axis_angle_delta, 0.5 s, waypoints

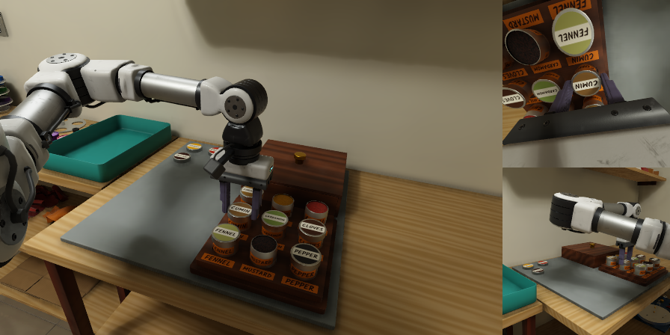R 567 -203 938, 1 0 -100, -1 100 0, 52. Base. Camera 104 -367 1302, 84 26 -48, 32 -94 5

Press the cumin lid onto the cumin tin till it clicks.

position: 0.0 0.0 0.0; rotation: -0.37 0.93 0.04 0.7; gripper: 6.5
base: 0.0 0.0 0.0
